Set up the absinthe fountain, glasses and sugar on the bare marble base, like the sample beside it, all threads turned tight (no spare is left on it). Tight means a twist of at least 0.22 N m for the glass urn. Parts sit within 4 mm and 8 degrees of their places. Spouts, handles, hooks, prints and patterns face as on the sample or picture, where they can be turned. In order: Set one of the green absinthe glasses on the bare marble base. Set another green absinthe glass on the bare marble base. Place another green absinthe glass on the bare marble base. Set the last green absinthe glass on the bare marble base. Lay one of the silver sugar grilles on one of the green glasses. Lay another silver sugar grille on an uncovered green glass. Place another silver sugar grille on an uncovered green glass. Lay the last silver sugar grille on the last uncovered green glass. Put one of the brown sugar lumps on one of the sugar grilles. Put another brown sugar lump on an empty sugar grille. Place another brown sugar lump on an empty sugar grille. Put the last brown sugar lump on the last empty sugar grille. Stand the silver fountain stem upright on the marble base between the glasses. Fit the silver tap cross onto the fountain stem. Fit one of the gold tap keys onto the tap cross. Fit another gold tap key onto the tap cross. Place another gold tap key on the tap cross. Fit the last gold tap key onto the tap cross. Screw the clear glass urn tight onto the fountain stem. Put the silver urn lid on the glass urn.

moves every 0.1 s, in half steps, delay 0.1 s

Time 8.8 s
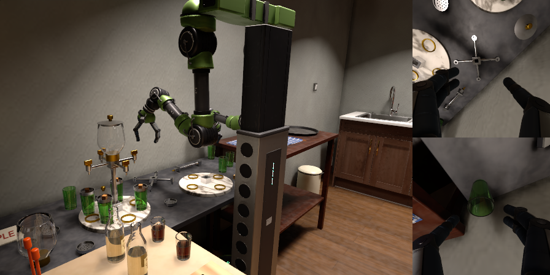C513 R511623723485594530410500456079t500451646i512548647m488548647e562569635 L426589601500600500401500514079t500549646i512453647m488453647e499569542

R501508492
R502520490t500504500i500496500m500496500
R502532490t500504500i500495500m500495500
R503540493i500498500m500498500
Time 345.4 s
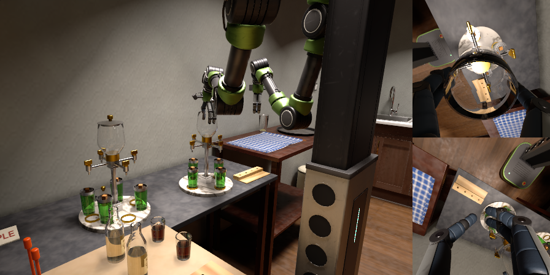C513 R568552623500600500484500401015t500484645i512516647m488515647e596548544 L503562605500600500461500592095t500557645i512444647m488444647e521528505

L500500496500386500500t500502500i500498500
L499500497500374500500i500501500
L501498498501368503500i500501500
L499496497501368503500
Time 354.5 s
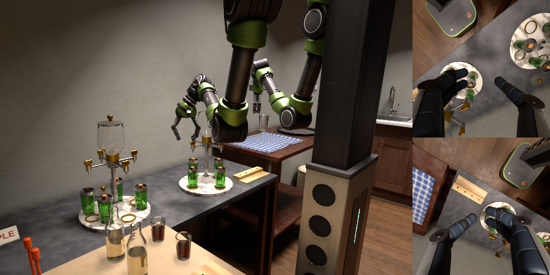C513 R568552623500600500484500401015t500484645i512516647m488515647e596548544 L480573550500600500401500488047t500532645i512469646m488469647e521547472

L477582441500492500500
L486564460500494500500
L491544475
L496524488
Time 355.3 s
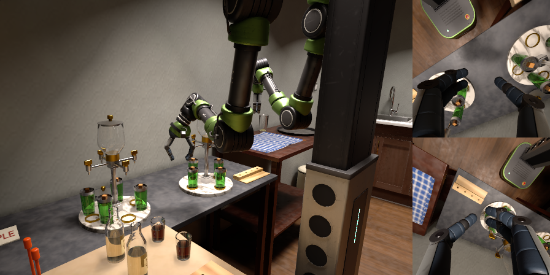C513 R568552623500600500484500401015t500484645i512516647m488515647e596548544 L474592537500600500402500481047t500533645i512469646m488469647e523550460

hold
B502500500
B507499500
B515497500
B524495500
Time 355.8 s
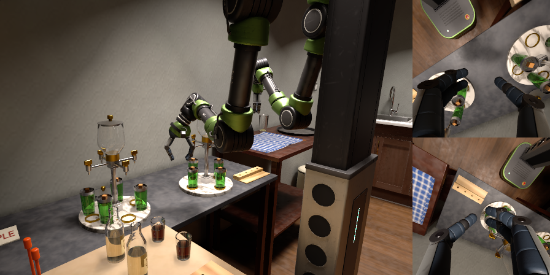C513 R568551623500600500484500401015t500484645i512516647m488515647e595548545 L474592537500600500402500481047t500533645i512469646m488469647e522550461

B532493500
B539492500
B545491500
B550490499
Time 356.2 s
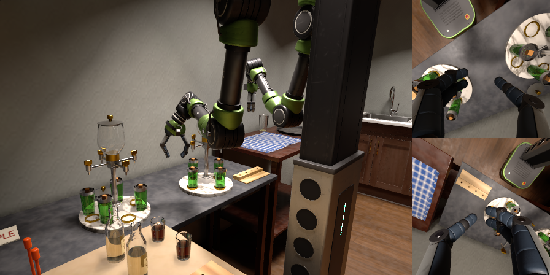C513 R560551634500600500484500401015t500484645i512516647m488515647e588548556 L467592548500600500402500481047t500533645i512469646m488469647e515550472

B553489499
B556489500
B558489500
B558488500
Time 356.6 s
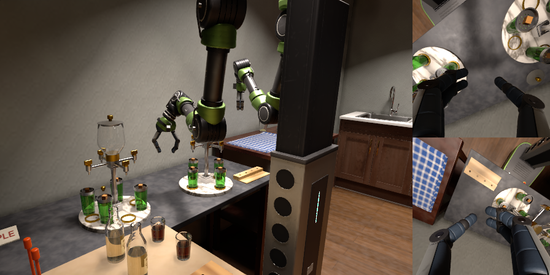C513 R548552653500600500484500401015t500484645i512516647m488515647e576548574 L454592567500600500402500482047t500533645i512469646m488469647e503550490

B557488500
B555489500
B552490499
B547490499
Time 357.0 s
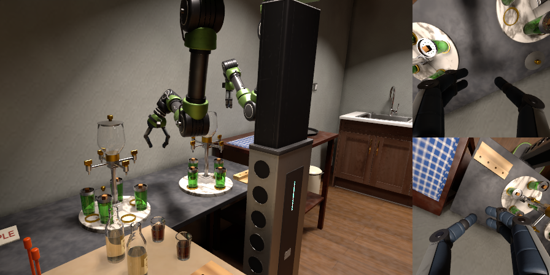C513 R534552674500600500484500401015t500484645i512516647m488515647e562548595 L440592588500600500402500482047t500533645i512469646m488469647e489550511

B542491500
B535493500
B528495500
B520496500
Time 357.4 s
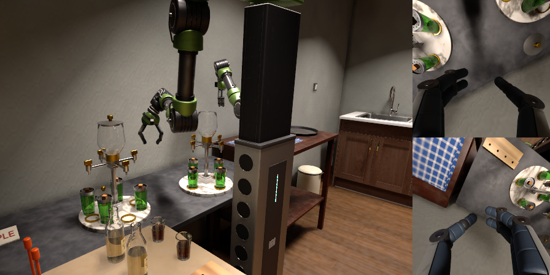C513 R525552688500600500484500401015t500484645i512516647m488515647e552548610 L431592602500600500402500482047t500533645i512469646m488469647e479550526

B512497500
hold
hold
hold
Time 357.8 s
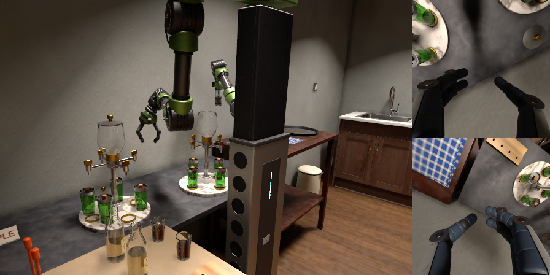C513 R520552694500600500484500401015t500484645i512516647m488515647e549548615 L427592608500600500402500482047t500533645i512469646m488469647e475550531

hold
hold
hold
hold
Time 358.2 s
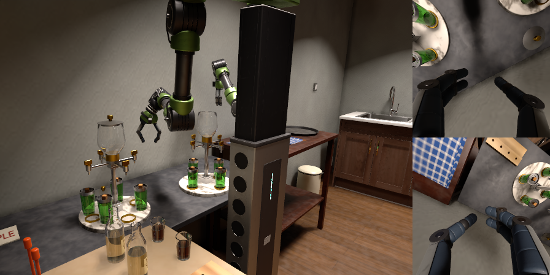C513 R521551693500600500484500401015t500484645i512516647m488515647e549548615 L427592607500600500402500482047t500533645i512469646m488469647e475550531

hold
hold
L495504491502496501500
L485512485502492501500
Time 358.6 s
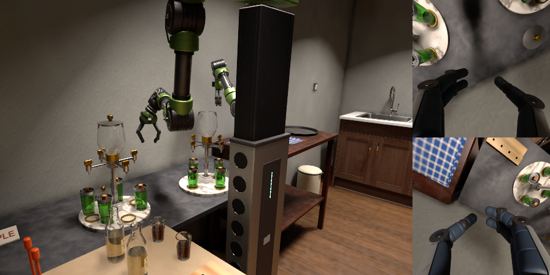C513 R521552694500600500484500401015t500484645i512516647m488515647e548548615 L427592608500600500402500482047t500533645i512469646m488469647e475550531

L463526474503484499500
L445540460505476498500
L426554448507468499500
L416564437507462499500
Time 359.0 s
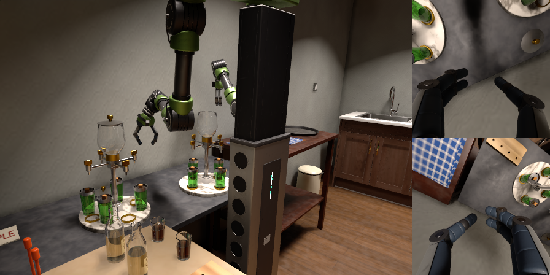C513 R521552694500600500484500401015t500484645i512516647m488515647e548548615 L423595605500600501403501475047t500533645i512469646m488469647e475550530

L409570432508460501500
L405574430508458501500
L405576430508458501500
L407576431508456501500
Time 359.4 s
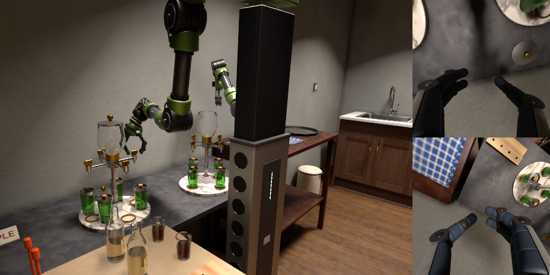C513 R521552694500600500484500401015t500484645i512516647m488515647e549548615 L408606595500600506411503455047t500533645i512469646m488469647e473550528

L407578431507456503500
L409578432507458503500
L409580432507458503500
L412580435507460505500
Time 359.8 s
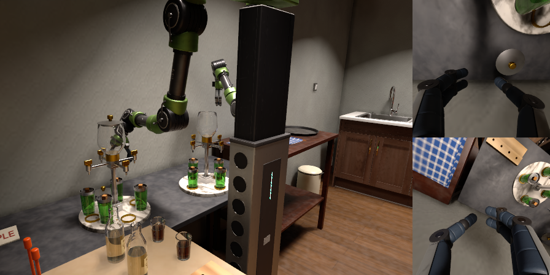C513 R521552694500600500484500401015t500484645i512516647m488515647e549548615 L393619585498599510424505435047t500533645i512469646m488469647e468549529

L422576442507464505500
L436568452505470504500
L454552464505478504500
L471536475503486503500
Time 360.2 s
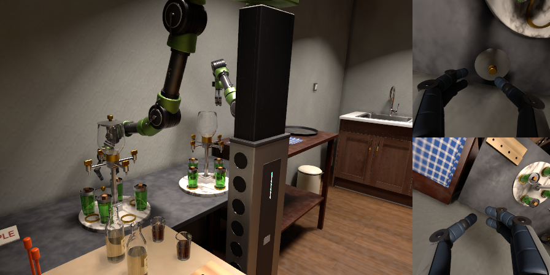C513 R521552693500600500484500401015t500484645i512516647m488515647e549548615 L380631576494599513439507421047t500533645i512469646m488469647e459547532

L486520486
hold
hold
hold
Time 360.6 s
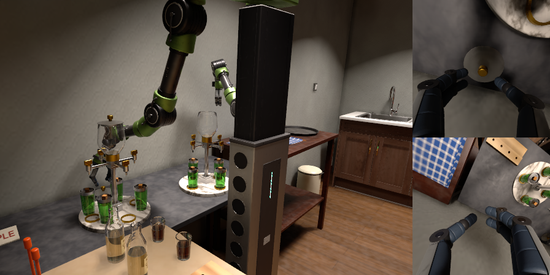C513 R520552693500600500484500401015t500484645i512516647m488515647e549548615 L376636573492599514444507418047t500533645i512469646m488469647e455546533

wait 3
L502500501
L503500503
hold
L502498501
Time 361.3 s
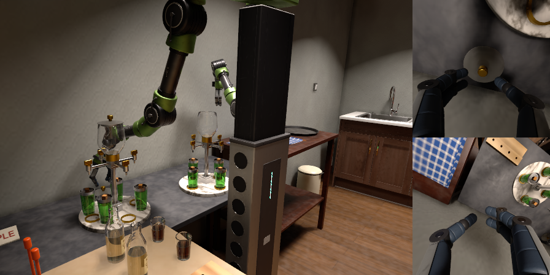C513 R521552693500600500484500401015t500484645i512516647m488515647e549548615 L376636573492599514444507418047t500533645i512469646m488469647e455546533

hold
hold
L502506496t500495500i500504500m500505500
L500516494499498497500
L500528494t500495500i500504500m500505500
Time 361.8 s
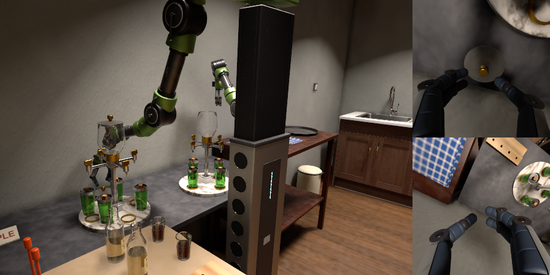C513 R521552693500600500484500401015t500484645i512516647m488515647e549548615 L376637573492599514443507418045t500532645i512469646m488469647e455546533

L500534496t500495500i500504500m500505500
L500532496t500495500i500504500m500505500
L502526496t500495500i500504500m500505500
Lt500495500i500504500m500505500
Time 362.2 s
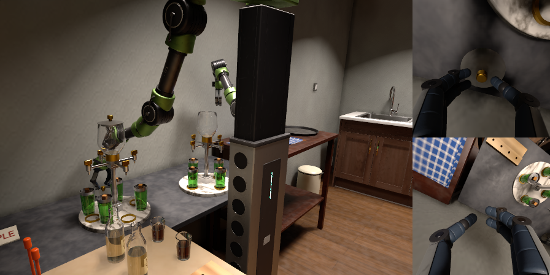C513 R521552693500600500484500401015t500484645i512516647m488515647e549548615 L376641572493599513444507417034t500526645i512474646m488475647e452544535

Lt500495500i500504500m500505500
Lt500495500i500504500m500505500
L503500499t500495500i500504500m500505500
Lt500495500i500504501m500505500
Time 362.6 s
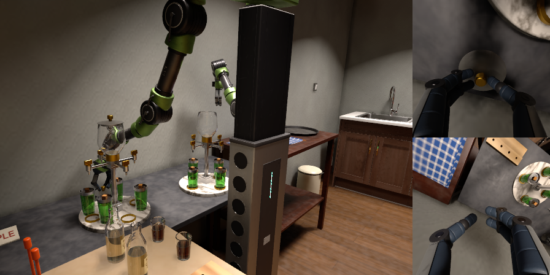C513 R521552693500600500484500401015t500484645i512516647m488515647e549548615 L376644572493599513444507417023t500520645i512478646m488481647e451544536

Lt500501500i500504501m500505500
Li500504500m500501500
Li500506500
Li500506500m500499500
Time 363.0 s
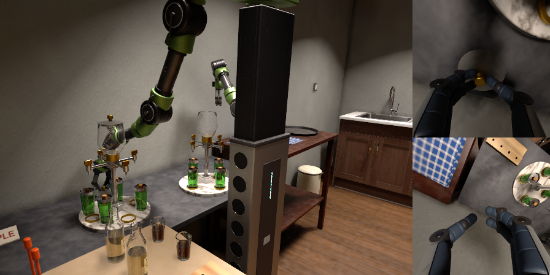C513 R521552693500600500484500401015t500484645i512516647m488515647e549548615 L376644572493599513444507417016t500518646i512483647m488485647e451543536

Lt500499500i500501500m500501500
Lt500495498i500503498m500504498
L501498498t500492497i500504497m500506498
L501492498
L501482498t500493497i500505498m500506498
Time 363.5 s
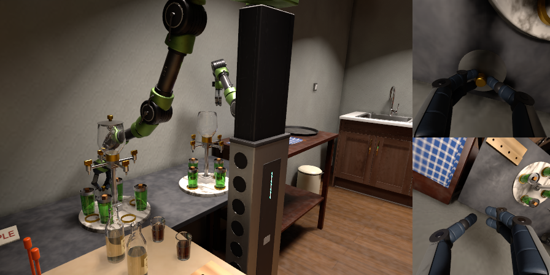C513 R521552693500600500484500401015t500484645i512516647m488515647e549548615 L376644572493599513444507417014t500517645i512486646m488486646e451543536

L503462499t500492497i500506498m500507498
L504442502500502500500t500491497i500507498
L510416506500506500500m500508497
L518398510500510500500t500490496i500508497m500509496
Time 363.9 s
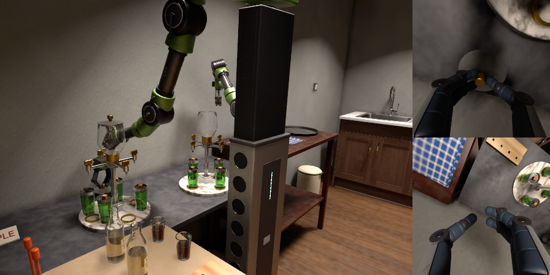C513 R520552693500600500484500401015t500484645i512516647m488515647e549548615 L376639572493599513444507417012t500516644i512487646m488487646e453545534

L525382517500514500500t500488496i500510496m500510496
L534374523500520500500t500487495m500511496
L544370529500526500500
L553370535501532498500t500488495i500510496
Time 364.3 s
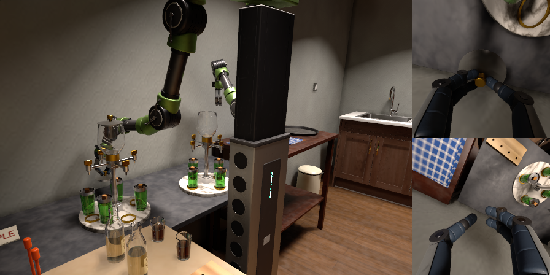C513 R521552693500600500484500401015t500484645i512516647m488515647e549548615 L379622575494599514439507421011t500516644i512487646m488487646e461548530

L561374541501536498500
L567378547501540498500
L574384550500544500500
L578386552500548500500
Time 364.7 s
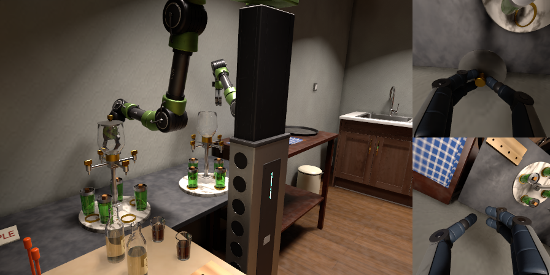C513 R521552693500600500484500401015t500484645i512516647m488515647e549548615 L388602581497599514425507434011t500516644i512487646m488487646e468550527

L584392552500550500500
L588394554501554498500
L593400552501556498500
L598402551501558498500
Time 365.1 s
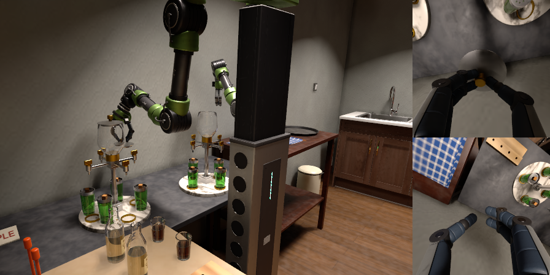C513 R521552694500600500484500401015t500484645i512516647m488515647e549548615 L399586589499599515412506453011t500516644i512487646m488487646e472550526

L603406549501558498500
L606410548501560498500
L610412543501562498500
L613416540501564498500
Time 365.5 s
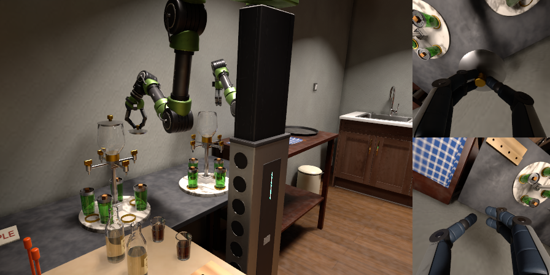C513 R521552694500600500484500401015t500484645i512516647m488515647e549548615 L417569598505599514401507487011t500516644i512487646m488487646e474550527

L617418536501566498500
L620422530501566498500
L624424525501568498500
L628428521501568498500
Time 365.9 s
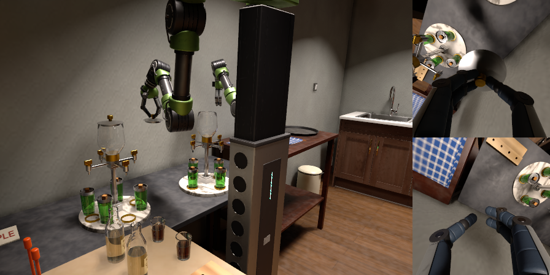C513 R521552694500600500484500401015t500484645i512516647m488515647e549548615 L436556605510599511403507523011t500516644i512487646m488487646e475550530

L630432515501570498500
L632438509501570498500
L636442502501572498500
L638448497501572498500
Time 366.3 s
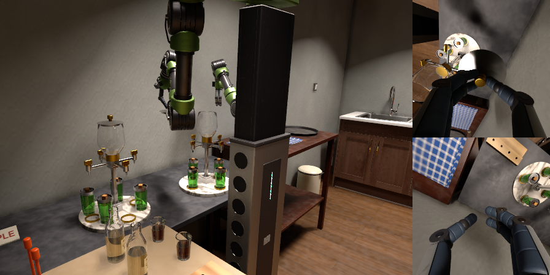C513 R521552694500600500484500401015t500484645i512516647m488515647e549548615 L456545608513599506418507557011t500516644i512487646m488487646e477549534

L640454491501572498500
L641462489501570498500
L640474487501570498500
L634488484501566498500
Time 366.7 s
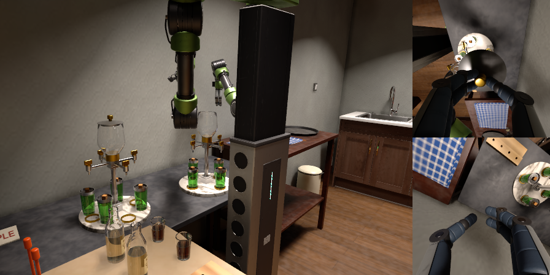C513 R521552694500600500484500401015t500484645i512516647m488515647e548548615 L475539607515599502443507582011t500516644i512487646m488487646e481549538

L618506482499558497500
L598520484499548497500
L568526487499532497500
L541524491501520498500
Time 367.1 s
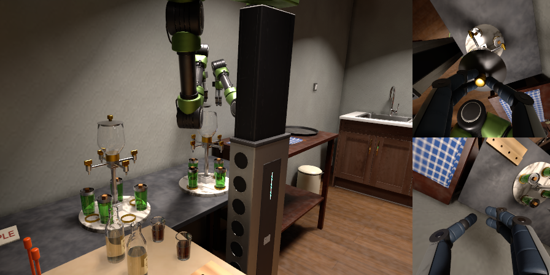C513 R521552694500600500484500401015t500484645i512516647m488515647e548548615 L498537605514599496478507597011t500516644i512487646m488487646e486549537

L519516495501510498500
R499498497
hold
L502500496
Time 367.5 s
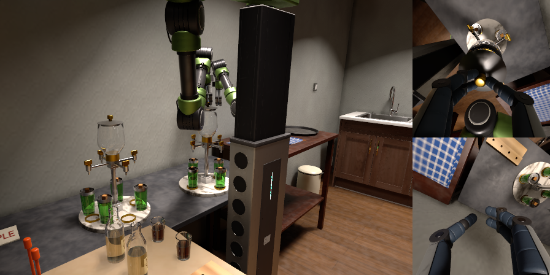C513 R521552694500600500484500401015t500484645i512516647m488515647e548548615 L503541604514599494487507599011t500516644i512487646m488487646e486549534

Lm500512495
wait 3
L498498495
hold
hold
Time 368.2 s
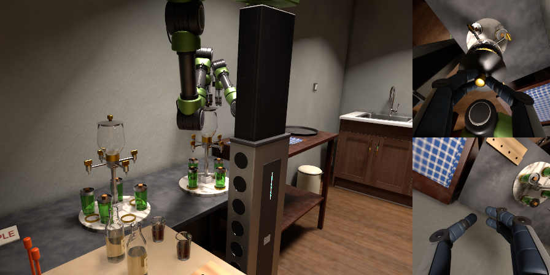C513 R521552694500600500484500401015t500484645i512516647m488515647e548548615 L503541604515599494487508599011t500516644i512487646m488487646e486549534

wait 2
L500500496
L500502496499500502500
L499504497498500504500
L499506497
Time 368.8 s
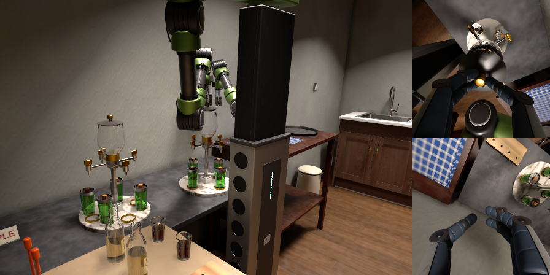C513 R521552694500600500484500401015t500484645i512516647m488515647e548548615 L503541604514599494487508599011t500516644i512487646m488487646e486549534

L498506499500500504500
L499508497
L499510497
L502512496500500500500
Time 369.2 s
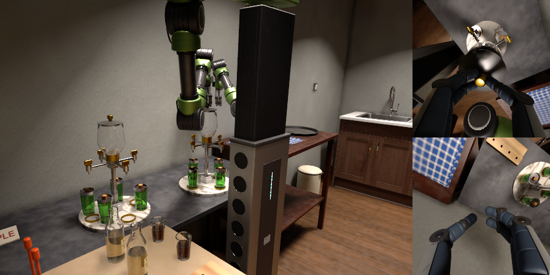C513 R521552694500600500484500401015t500484645i512516647m488515647e548548615 L502543604512599494487508599011t500516644i512487646m488487646e486549533

L502512496
L500512496
L500512496
L499512497
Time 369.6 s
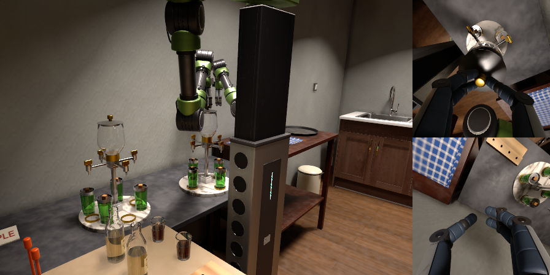C513 R521552694500600500484500401015t500484645i512516647m488515647e548548615 L503545604512599494487508599011t500516644i512487646m488487646e486550531

L501510498
hold
hold
hold
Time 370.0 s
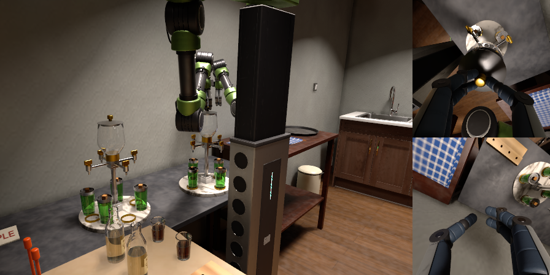C513 R521552694500600500484500401015t500484645i512516647m488515647e548548615 L503546604512599494487508599011t500516644i512487646m488487646e485550530

hold
L500498496t500494498i500505498m500506497
L500496496t500499500i500501500m500501500
L500492496t500501500i500498500m500498500
L500486496t500502500i500497500m500497500
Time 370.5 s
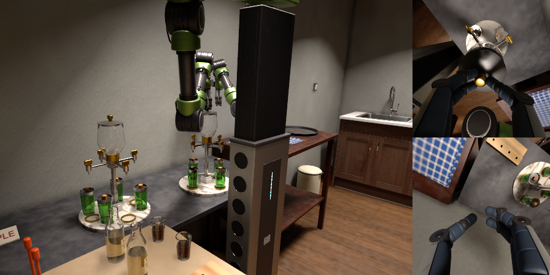C513 R521552694500600500484500401015t500484645i512516647m488515647e548548615 L503546604512599494487508599013t500517645i512486646m488487646e485550530

L502476496t500503500i500496500m500496500
L501464498t500505500i500494500m500494500
L501448498m500494500
L499438497i500496500
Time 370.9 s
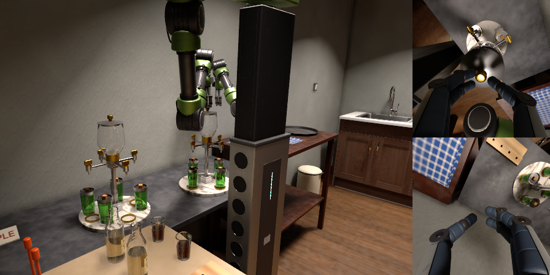C513 R521552694500600500484500401015t500484645i512516647m488515647e548548615 L503543604512599494487508599020t500520645i512482646m488483646e486550532

L499442497
L500460496
L502480496
hold
